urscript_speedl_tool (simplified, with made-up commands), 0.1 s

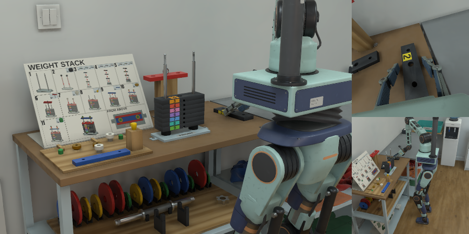R 240 487 1820, -49 61 63, 79 0 61, 75. Base. Camera 502, 0 27 96, 100 0 0

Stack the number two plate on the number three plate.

speedl(in_tool([0.000, -0.003, 0.000, 0.00, 0.00, 0.00]), a=5)
rq_move(191)
set_base([0.000, 0.000, 0.00])
